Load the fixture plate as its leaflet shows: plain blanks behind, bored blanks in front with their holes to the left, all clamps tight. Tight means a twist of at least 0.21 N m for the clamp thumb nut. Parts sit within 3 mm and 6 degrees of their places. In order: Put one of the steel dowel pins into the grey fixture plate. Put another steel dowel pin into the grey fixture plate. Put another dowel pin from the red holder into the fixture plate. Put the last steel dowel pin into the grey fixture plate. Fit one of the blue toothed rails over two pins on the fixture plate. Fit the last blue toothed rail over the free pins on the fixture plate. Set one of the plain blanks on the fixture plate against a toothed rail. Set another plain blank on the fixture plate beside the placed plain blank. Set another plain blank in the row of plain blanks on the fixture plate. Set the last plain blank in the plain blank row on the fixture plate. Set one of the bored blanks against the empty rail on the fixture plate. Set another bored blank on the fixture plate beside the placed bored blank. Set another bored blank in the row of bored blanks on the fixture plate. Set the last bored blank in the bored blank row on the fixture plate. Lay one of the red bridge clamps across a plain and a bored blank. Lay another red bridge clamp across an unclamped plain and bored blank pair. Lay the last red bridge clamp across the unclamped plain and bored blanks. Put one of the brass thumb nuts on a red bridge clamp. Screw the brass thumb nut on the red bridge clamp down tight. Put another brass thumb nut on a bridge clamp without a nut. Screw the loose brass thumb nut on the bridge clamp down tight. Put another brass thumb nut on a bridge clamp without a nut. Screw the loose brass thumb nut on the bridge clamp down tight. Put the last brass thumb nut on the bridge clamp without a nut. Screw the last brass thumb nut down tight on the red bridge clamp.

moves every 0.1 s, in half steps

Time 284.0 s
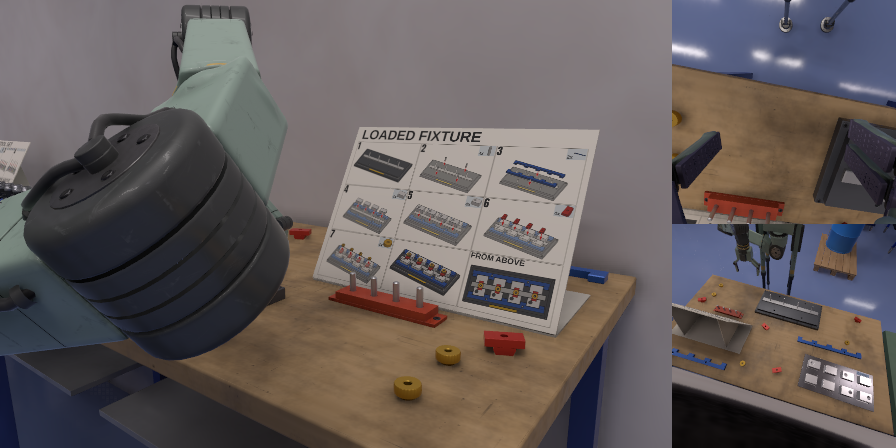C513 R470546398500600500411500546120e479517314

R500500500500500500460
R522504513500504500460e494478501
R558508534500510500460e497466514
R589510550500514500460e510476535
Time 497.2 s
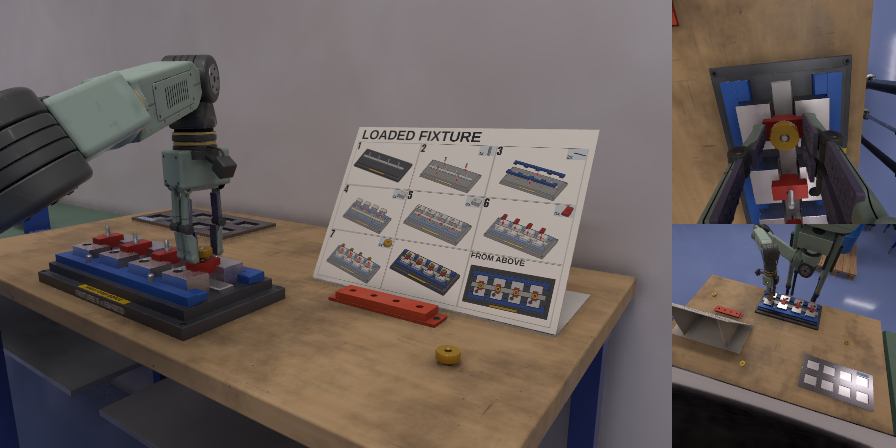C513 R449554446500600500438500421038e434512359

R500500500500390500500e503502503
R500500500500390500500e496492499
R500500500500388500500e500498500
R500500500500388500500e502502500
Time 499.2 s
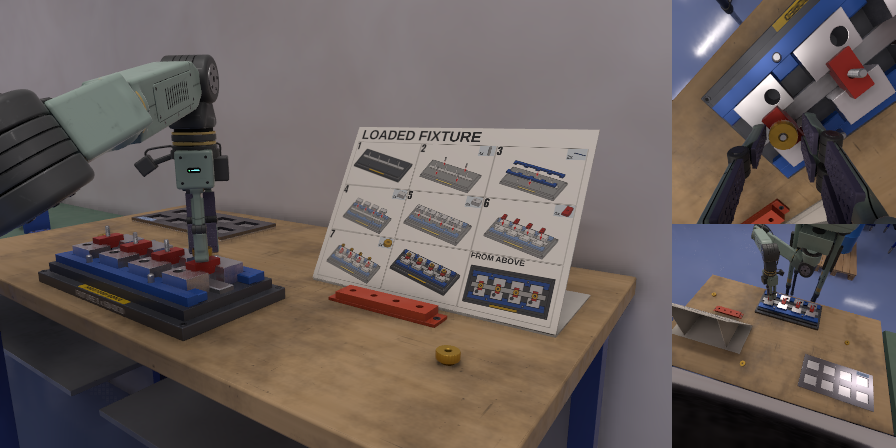C513 R449553446500600500483500599038e434513359

R500500500500388500462e500498502
R500500500500390500500e509516504
R500500500500396500500
R500502500500434500500
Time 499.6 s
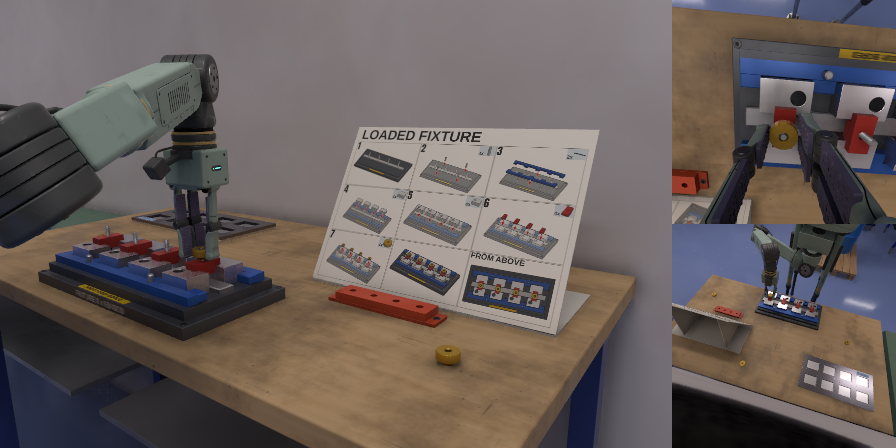C513 R449553446500600500412499548029e436517360

hold
hold
hold
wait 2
R500502500500546500500
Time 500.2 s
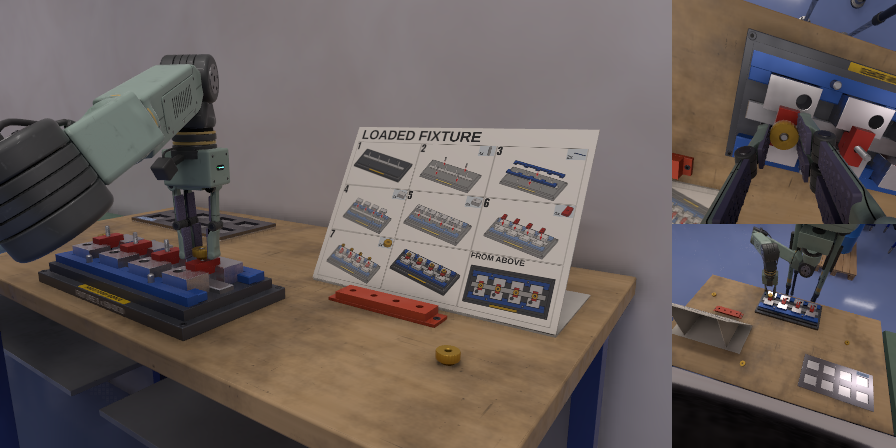C513 R449553446500600500408500539028e437518360

R500502500500590500500e473448494
R500502500498608500500
R500502500500612500500
R500502500500612500500e476460498
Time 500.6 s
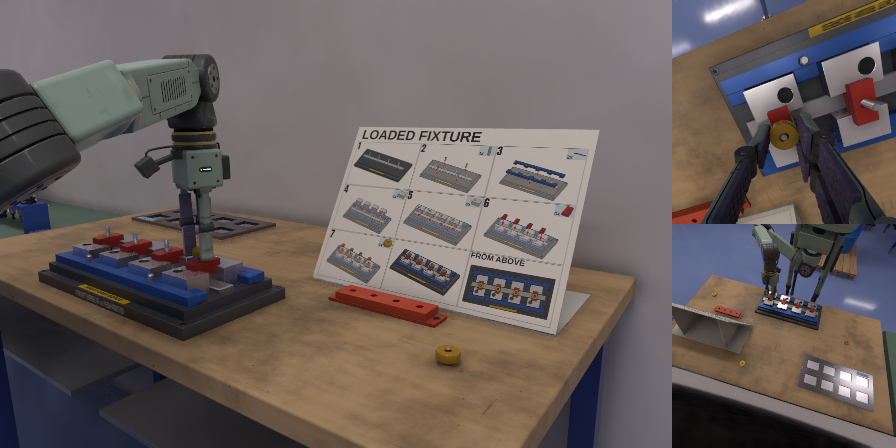C513 R449553446500600500448500585028e431508359

R500502502500610500500e484470500
R500500502500610500500e496490501
R500500502500612500500e504504501
R500500502500610500500e500498502
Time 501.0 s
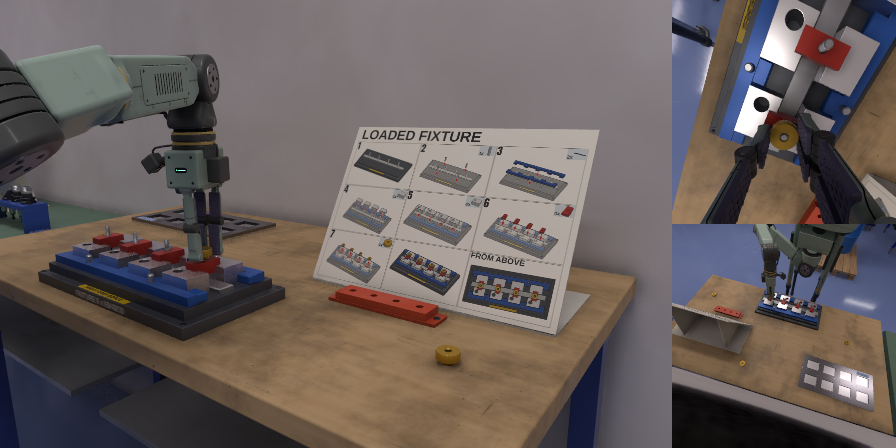C513 R449553446500600500536500593028e429505358

R500500502500610500500e500496502
R501500502500610500500e504504501
R501500502500612500500e504504501
R501500502500610500500e502502500
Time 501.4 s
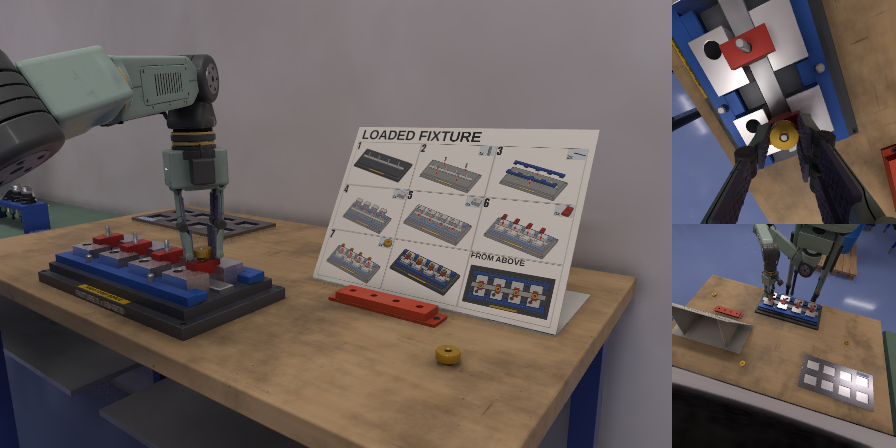C513 R449553446500600500588500548028e429504358

R501500502500612500500e501500502
R501500502500612500500e501500502
R501500502500610500500e502500500
R501500502500610500500e502500500
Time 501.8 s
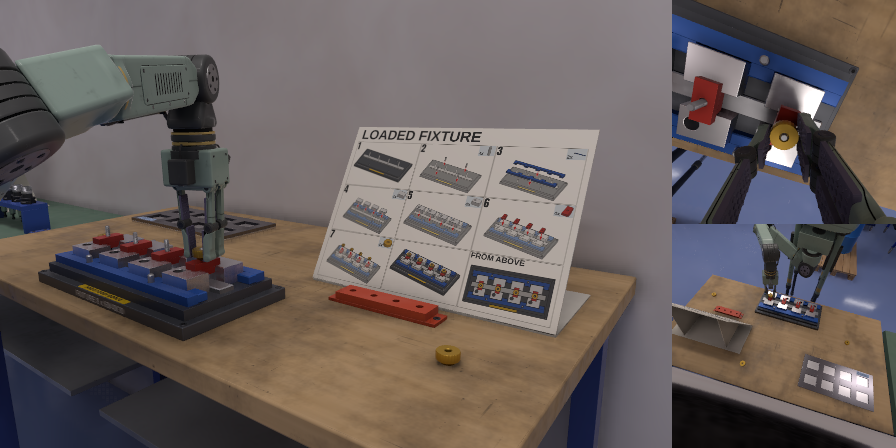C513 R449554446500600500595500468028e429504359

R501500502500610500500e500500498
R501500502500610500500e502502500
R502500500500612498500e500500500
R502500500500610498500e498498500
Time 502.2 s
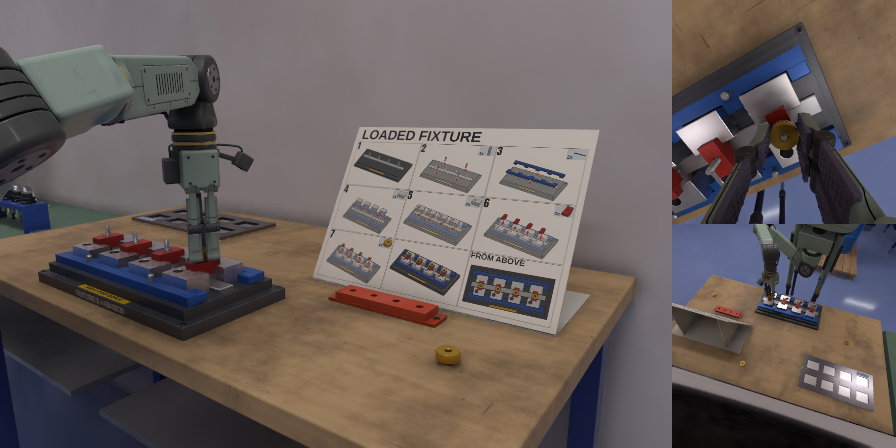C513 R449554446500600500532500405028e429504359

R502500500500610498500e500502500
R502500500500610500500e506510501
R502500500500612500500e500500500
R502500500500612500500e498494500
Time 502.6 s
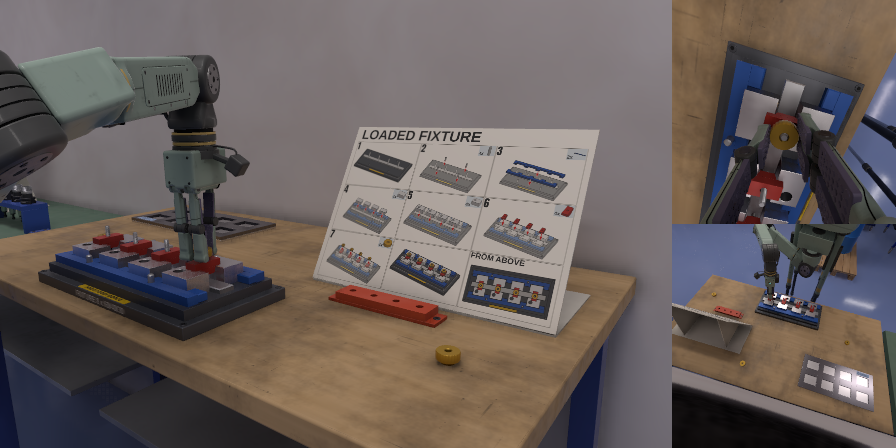C513 R449554446500600500463500407028e429504359

R502500500500612500500e502502500
R502500500500610500500e500498502
R502500500500604500500e500500500
R500500500500566500500
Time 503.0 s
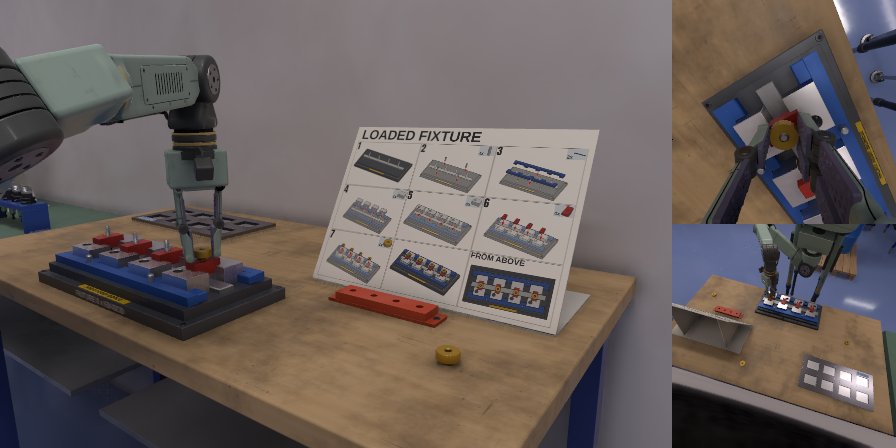C513 R449554446500600500404500471028e429504359

hold
R500500500500504500500
hold
R500500500500494500514e506508501
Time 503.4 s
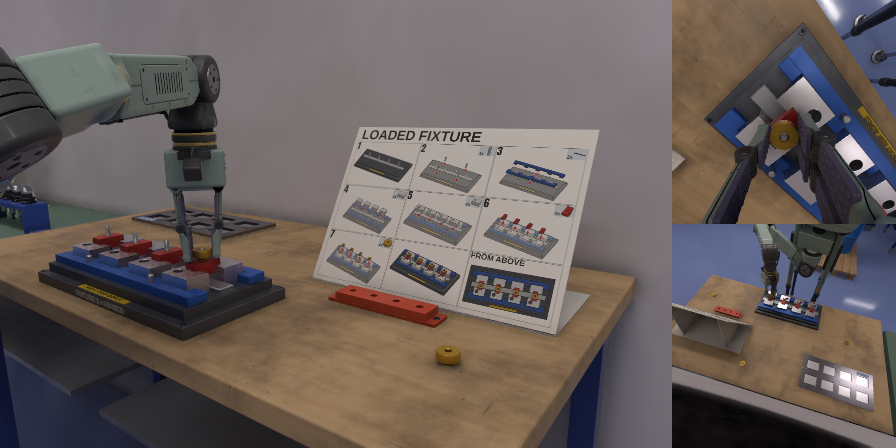C513 R449554446500600500402500482028e429504358

R500498500500454500510e518530502
R500500500500412500500
R500500500500392500500
R500500500500390500500e517526506
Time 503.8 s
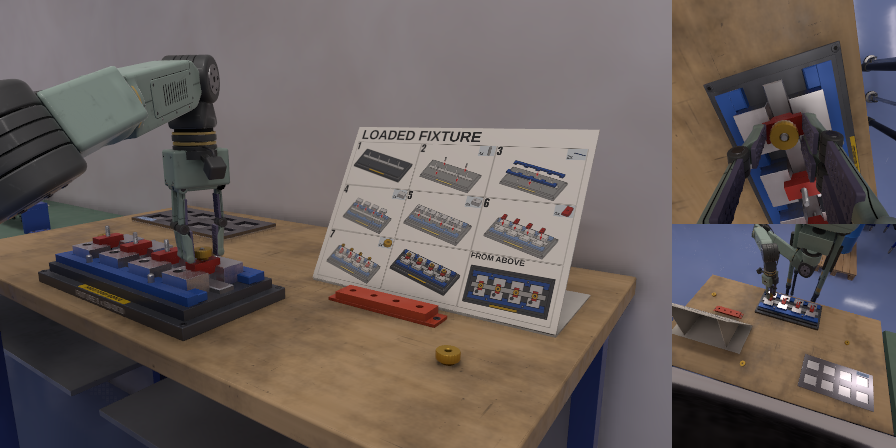C513 R449554446500600500418500443038e434512359

R500500502500390500500e503502503
R500500500500390498500e498494501
R500500500500390498500e498498500
R500500500500390500500e498496500
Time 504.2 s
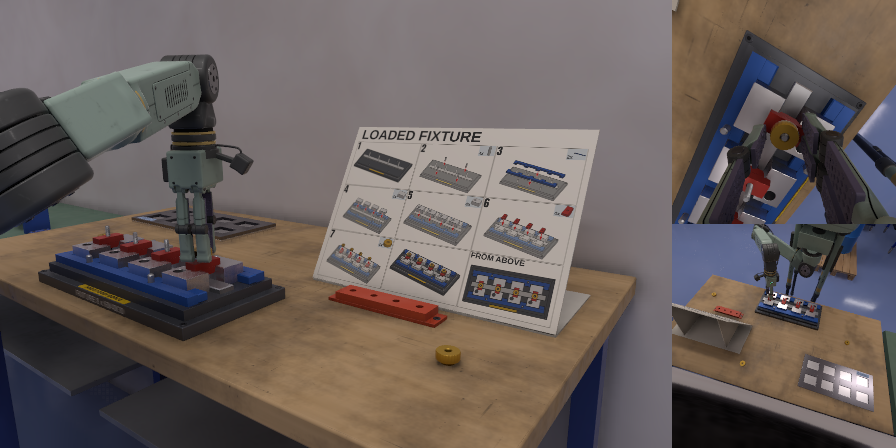C513 R449553446500600500484500401038e434512359

R500500500500388500500e503504503
R500500500500388500500e500500500
R500500500500390500500e496494499
R500500500500390500500e502504500
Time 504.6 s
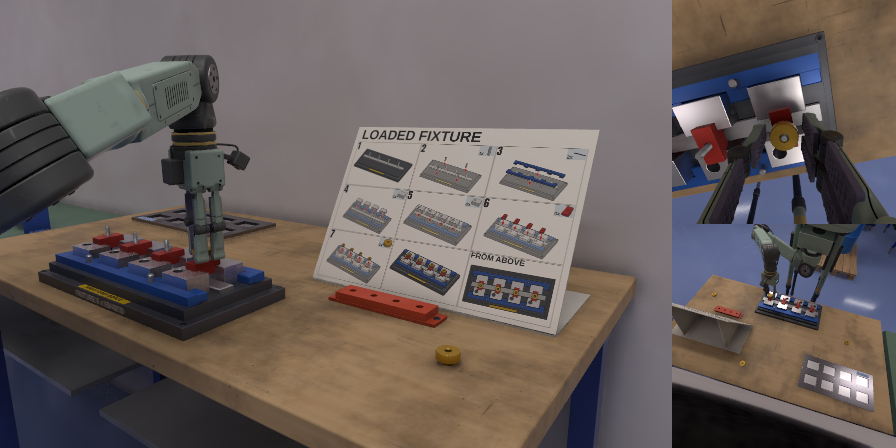C513 R449554446500600500569500428038e434512359

R500500500500390500500e500500500
R500500500500388500500e502504500
R500500500500392500500e502502500
R500500500500388500500e496494499
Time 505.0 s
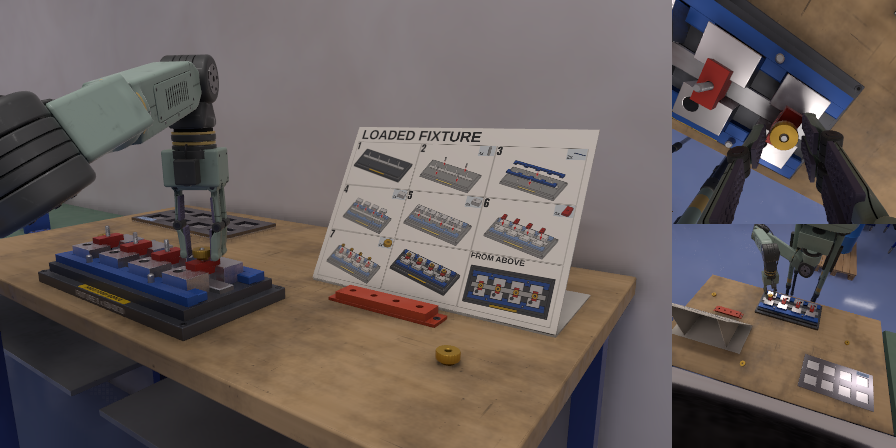C513 R449553446500600500599500490038e434513359

R500500500500388500500e498496500
R500500500500390500500e502502500
R500500500500390500500e502502500
R500502500500388500500e500500500
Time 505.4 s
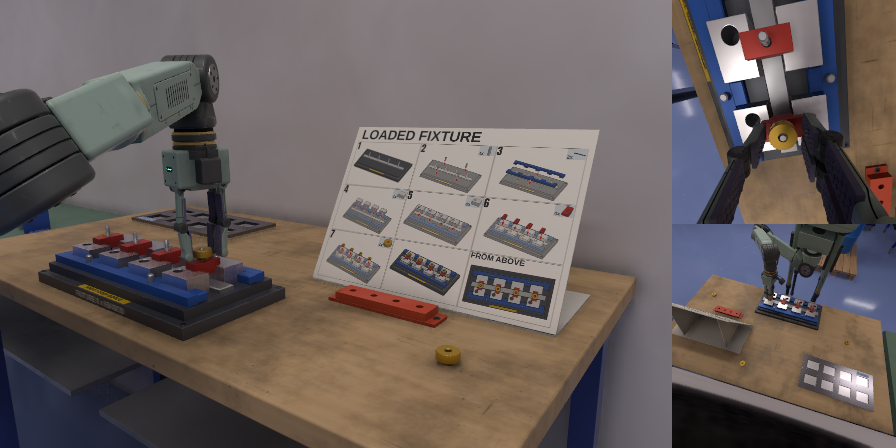C513 R449553446500600500575500566038e434513359

R500500500500390500500e498498500
R500500500500390500500e498496500
R500500500500390500500e504506501
R500500500500388500500e500500500
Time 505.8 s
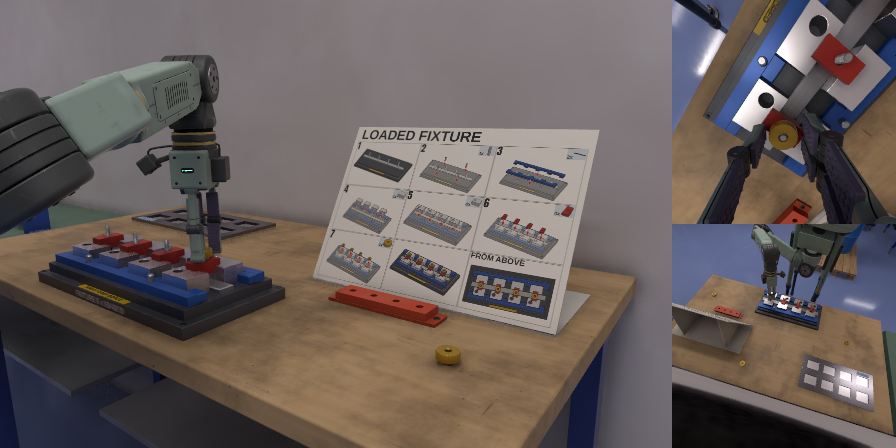C513 R449554446500600500504500600038e434513359

R500500500500388500500e496494499
R500500498500388500462e500502500
R500500500500388500500
R502500500500398500500e524544510
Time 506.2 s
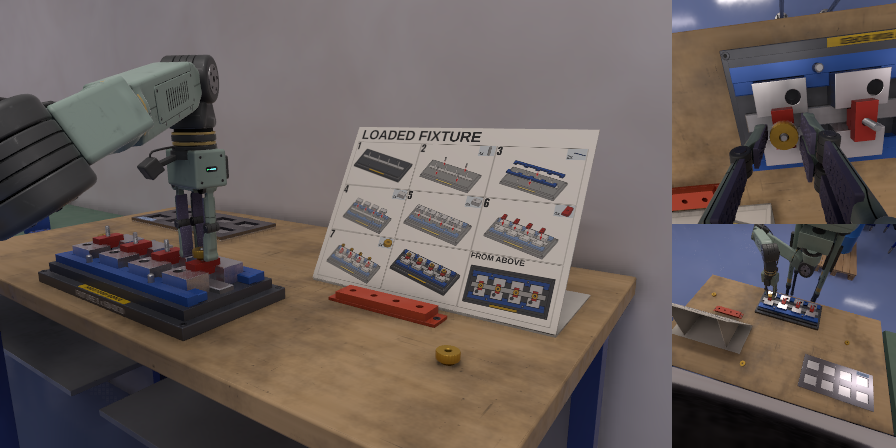C513 R449553446500600500423500564031e435515360

R502500500500434500500
hold
hold
R500500502500500500500
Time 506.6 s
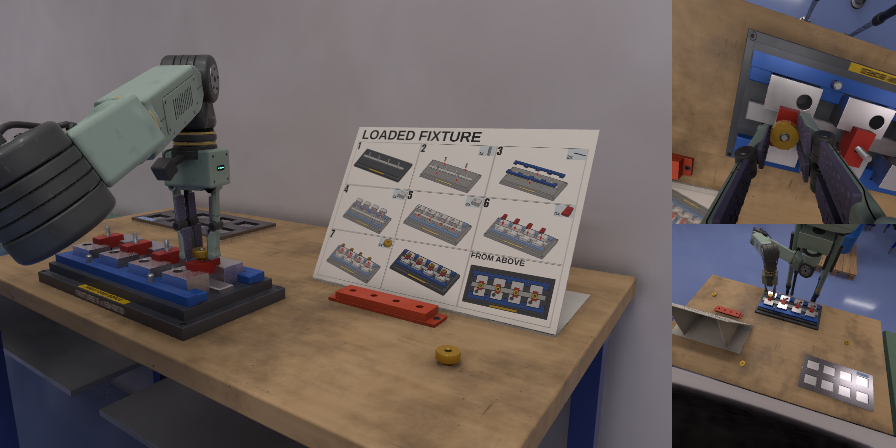C513 R449553446500600500408500539028e438519360

R500500502500508500500
R500500502500546500500
R500500500500586500500
R500500502500608498500e467442490
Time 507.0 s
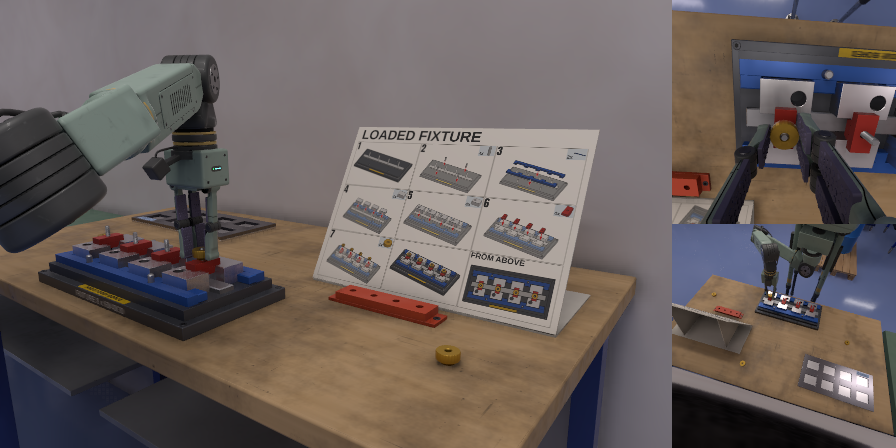C513 R449554446499600500424500565028e435515360

R500500502500612498500
R500500502500610500500
R500500502500610500500e480464499
R500500502500610500500e496490501
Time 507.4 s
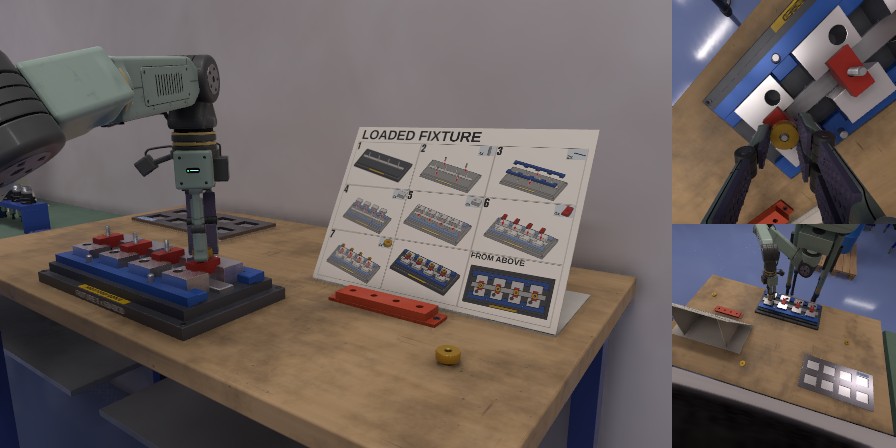C513 R449554446500600500486500599028e429504359

R501500502500610500500e502500500
R501500502500610500500e502502500
R501500502500610500500e502500500
R501500502500608500500e500498500
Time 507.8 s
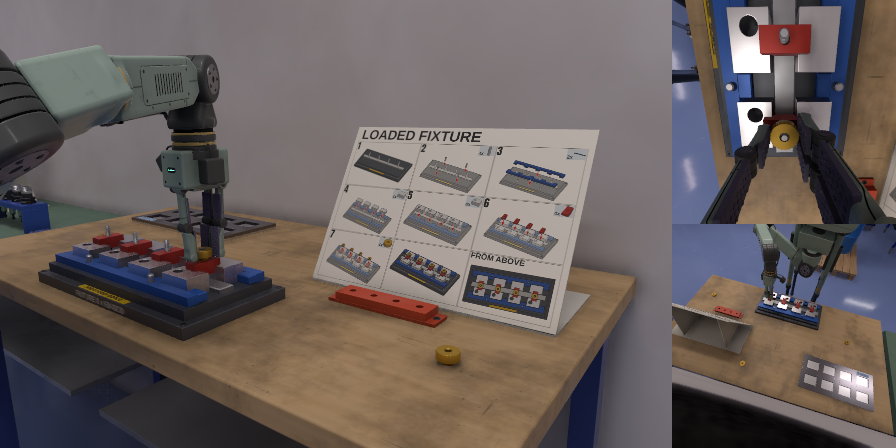C513 R449554446500600500570500571028e429504359

R501500502500610500500e502500500
R501500502500612500500e501500502
R501500502500612500500e500498502
R501500502500610500500e502502500
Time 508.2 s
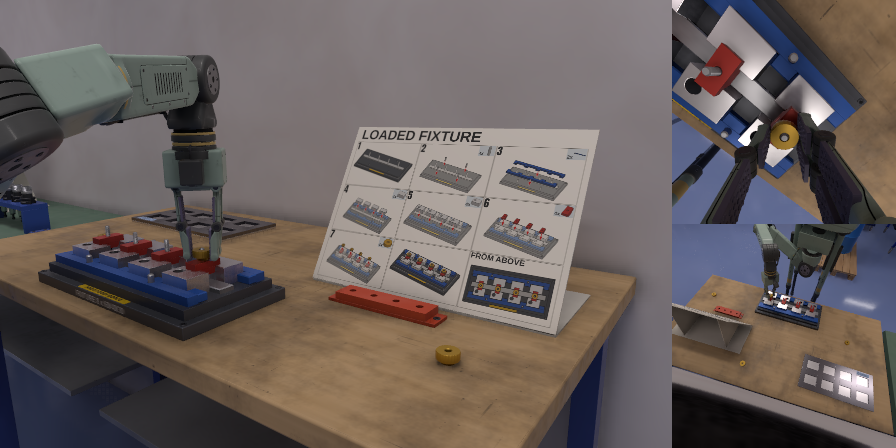C513 R449554446500600500600500498028e429504359

R501500502500610498500e506508501
R502498500500612498500e500500500
R502498500500612500500e498496500
R502498500500612500500e504504501
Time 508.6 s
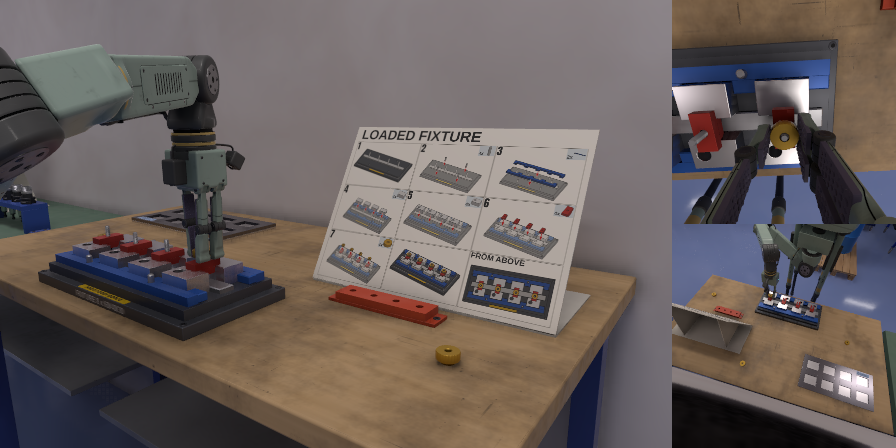C513 R449554446500600500568500426028e429504359

R502498500500612500500e500498502
R502498500500610500500e498496501
R502498500500612498500e502504500
R502498500500610498500e506510499
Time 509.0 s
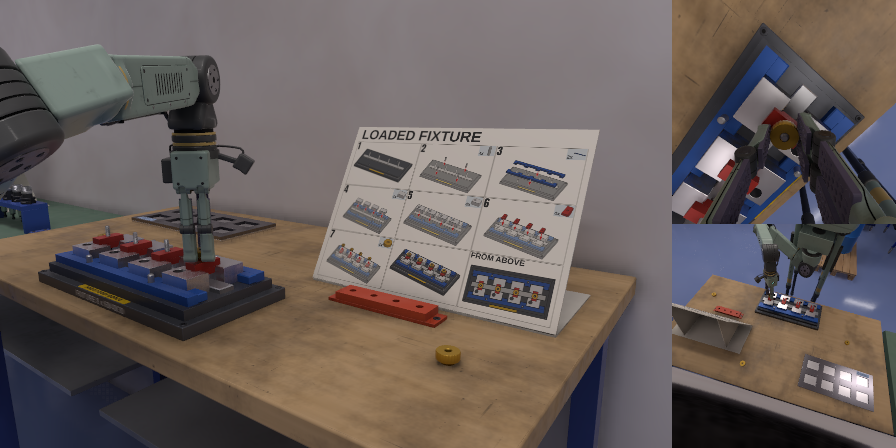C513 R449554446500600500502500400028e429504359

R502498500500612500500e500496502
R500498500500610500500e498496501
R500498500500612500500e502504500
R500498500500610500500e498496501
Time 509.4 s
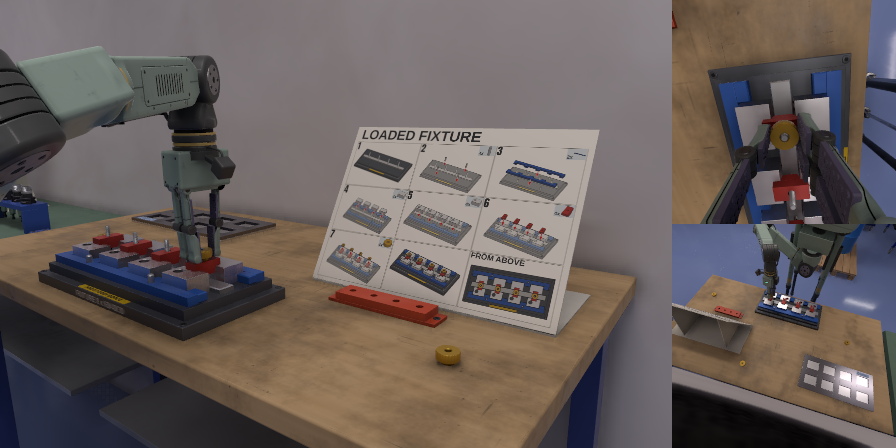C513 R449554446500600500423500437028e429505359

R500498500500606500500e492486500
R500498500500564500500
R500498500500526500500
hold
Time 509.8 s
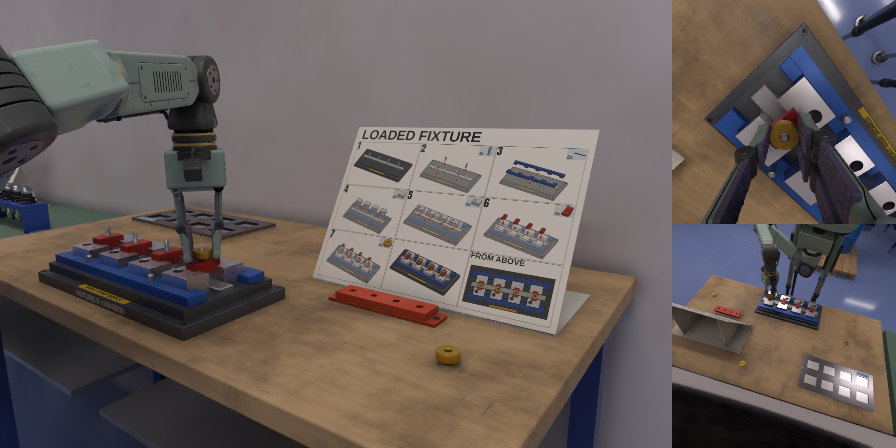C513 R449554446500600500402500482028e428502359

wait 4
R500496502
hold
hold
R500496502500454500515e520530501
R500496500500408500510
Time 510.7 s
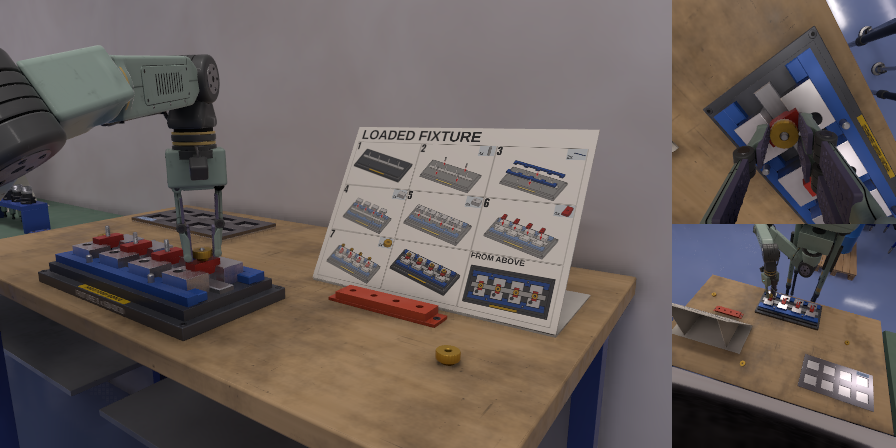C513 R449553446500600500408500461033e429504359

R500498500500390500500
R500502500500390500500e518532504
R498502500500392500500e509514506
R498500500498390500500e503502503
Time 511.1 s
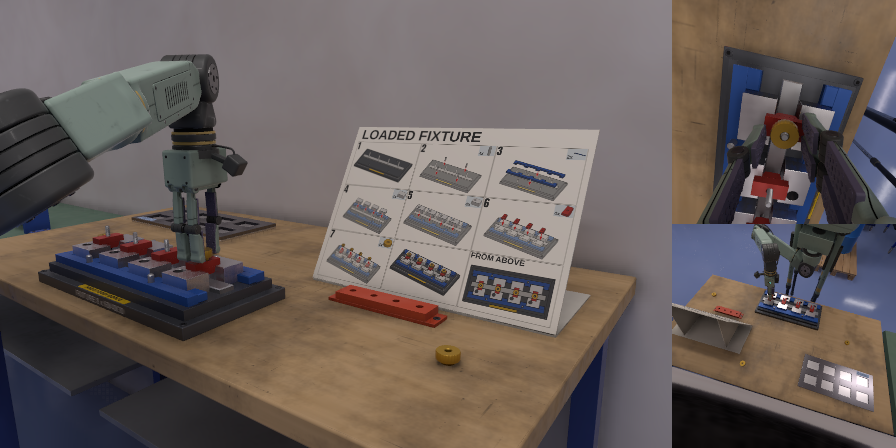C513 R449553446500600500455500410038e434513359

R500500500500390500500e498492501
R500500500500388500500e500498502
R500500500500388500500e500500500
R500500500500388500500e500502500
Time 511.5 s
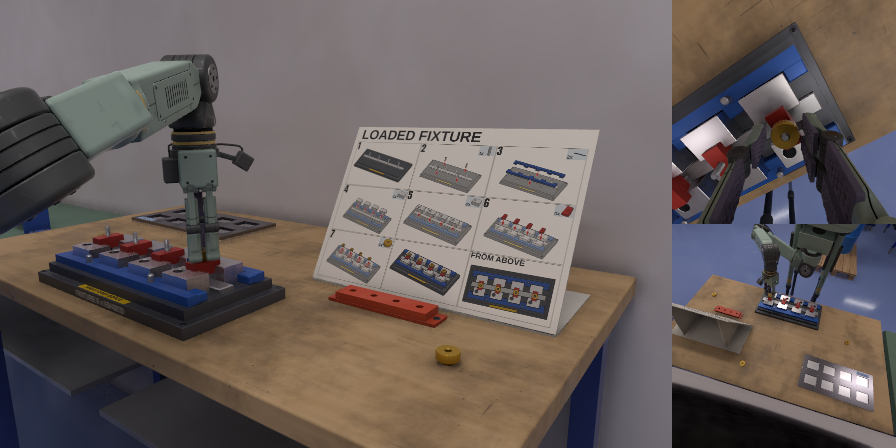C513 R449553446500600500544500410038e434512359

R500500500500388500500e500500500
R500500500500390500500e500500500
R500500500500392500500e498496500
R500500500500388500500e502504500
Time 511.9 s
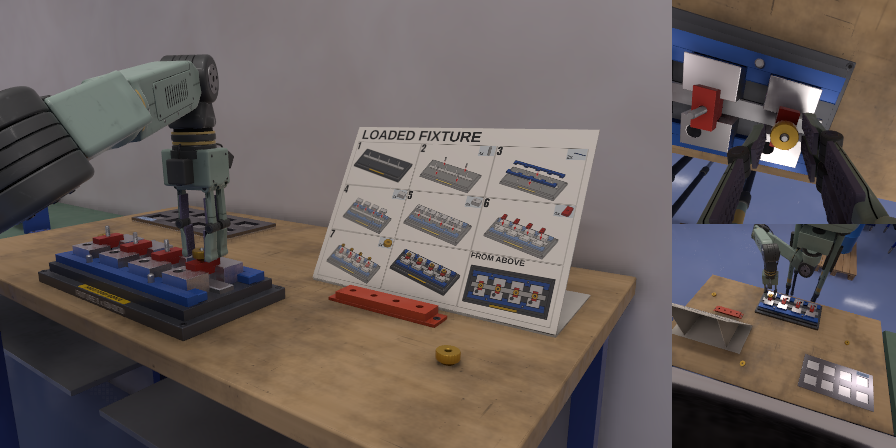C513 R449553446500600500592500460038e434512359

R500500500500388500500e500500500
R500500500500390500500e496494499
R500500498500390500500e500502500
R500500500500388500500e500502500
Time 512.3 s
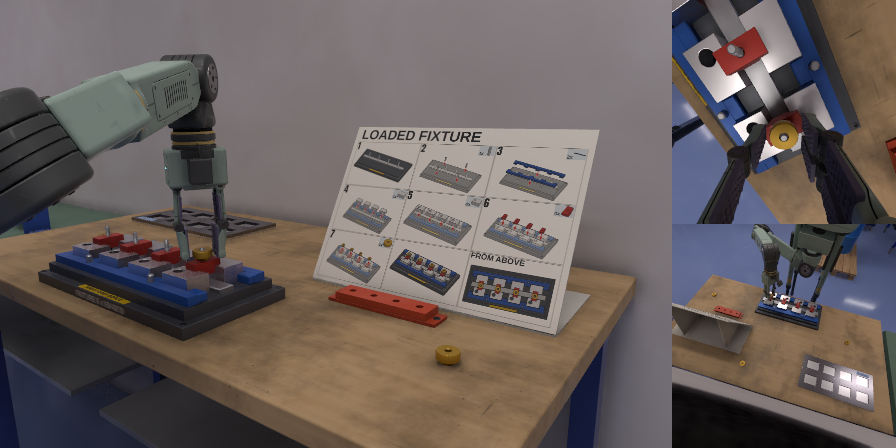C513 R449553446500600500587500549038e434512359

R500500500500388500500e504506501
R500500500500390500500e502502500
R500500500500390500500e496492499
R500500500500388500500e498498500
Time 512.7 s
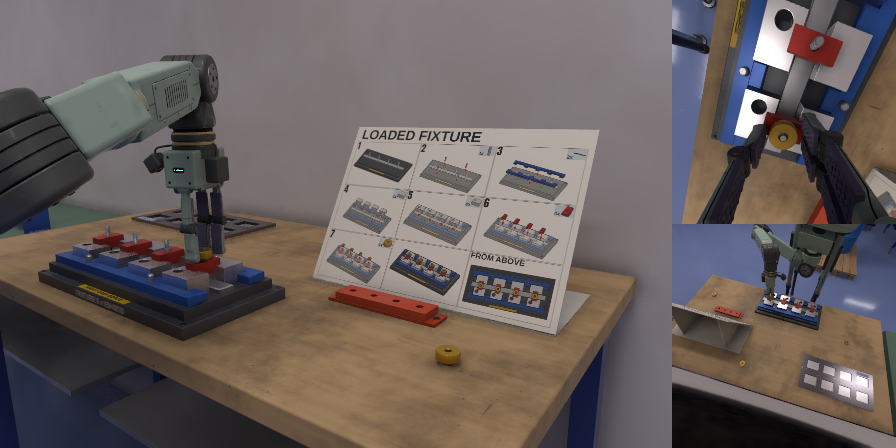C513 R449553446500600500524500597038e434512359

R500498500500388500500e501502502
R500500500500388500500e501502502
R500500500500390500500e500500500
R500500500500390500462e500498500
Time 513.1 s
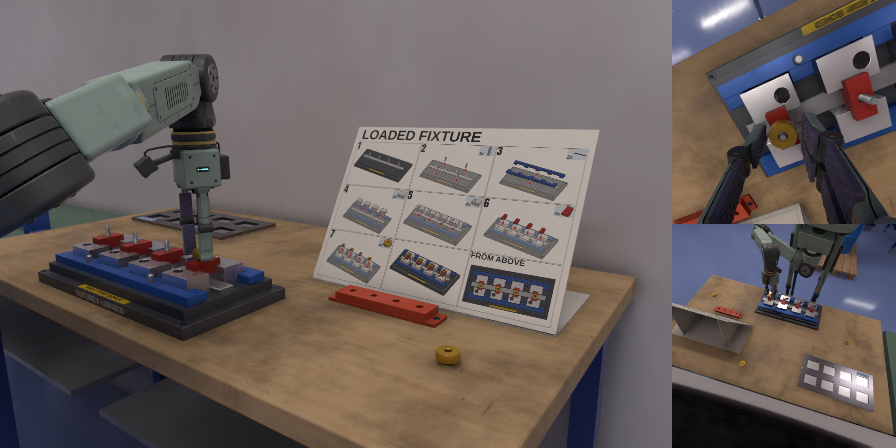C513 R449553446500600501445499584038e434513359

R500500500500390500500e511516507
R500500500498396500500
R502500500500436500500
R500500502
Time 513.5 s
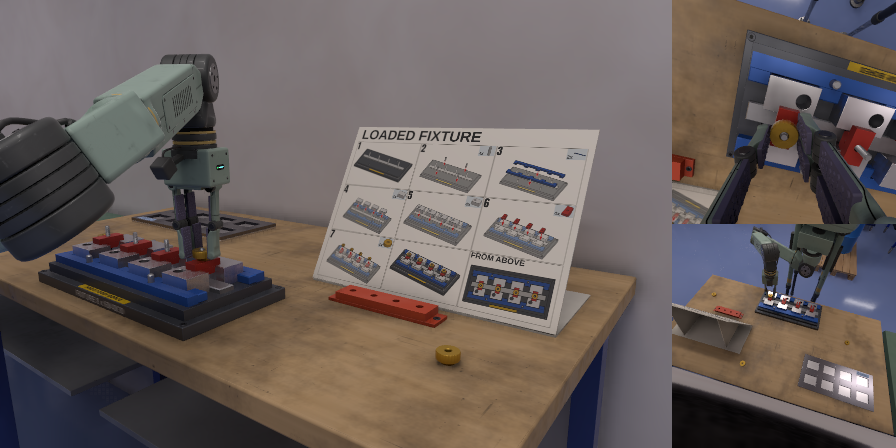C513 R449553446500600500408500540029e437518360

hold
R500500502500500500500
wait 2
R500500502500546500500
R500500502500592500500e472450487
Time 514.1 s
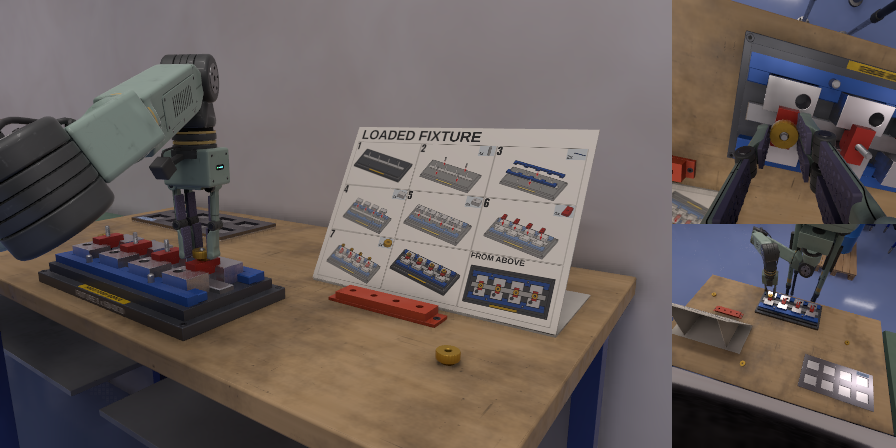C513 R449553446500600500413500549028e437517360

R500500502500610498500
R500500502500610498500
R500500502500612500500
R500500502500610500500e482468500
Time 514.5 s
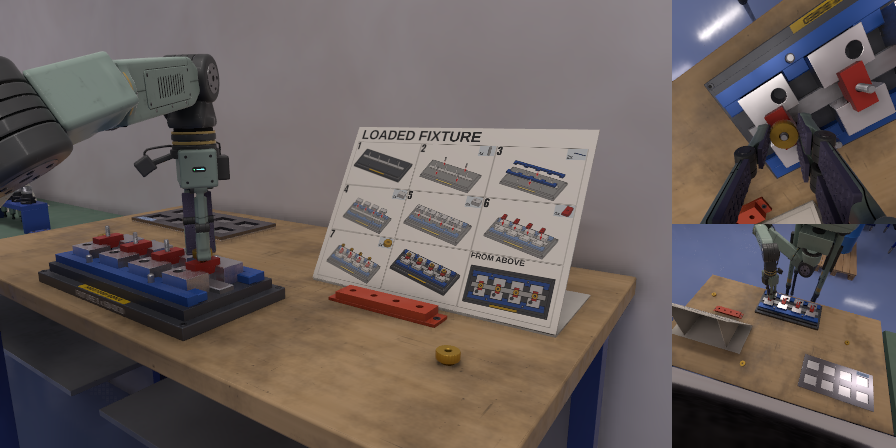C513 R449553446500600500476500597028e430505359

R500500502500610500500e498496500
R500500502500610500500e506510499
R500500502500612500500e500498500
R500500502500610500500e498498500
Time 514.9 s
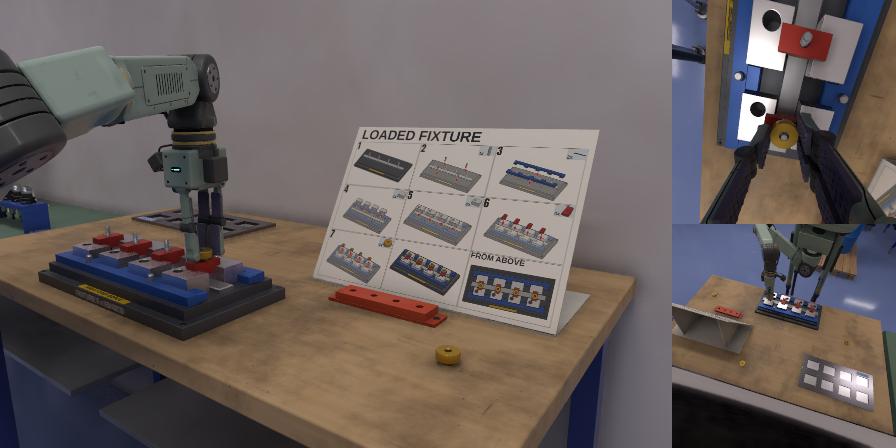C513 R449553446500600500545500589028e429504359

R500500502500612500500e502504500
R500500502500610500500e504506501
R500500502500612500500e502502500
R500500502500612500500e502500500
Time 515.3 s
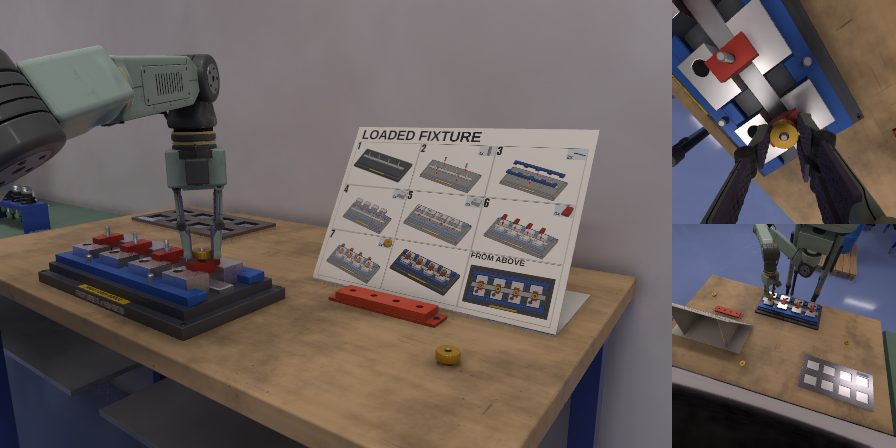C513 R449553446500600500596500528028e429504359

R500500502500610500500e500498500
R500500502500612500500e500500500
R500500502500610500500e500502500
R500500502500612500500e500500500
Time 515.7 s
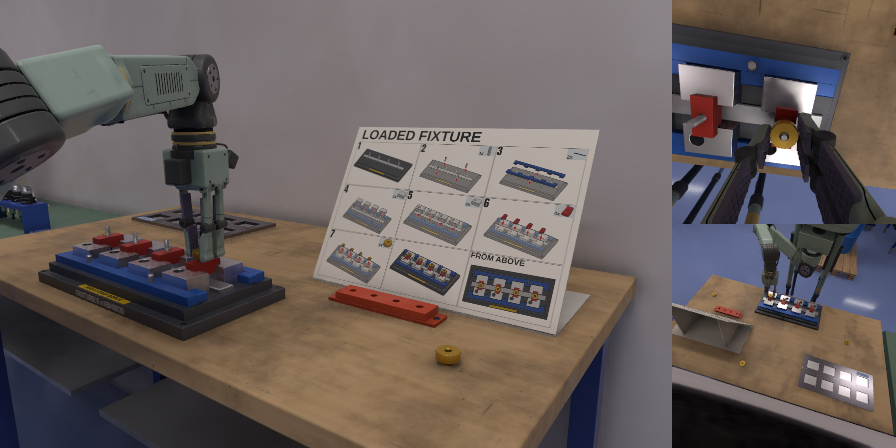C513 R449553446500600500581500442028e429504359

R500500502500612500500e500500500
R500500500500614500500e500500500
R500500500500614500500e500500500
R500498500500614500500e500500500
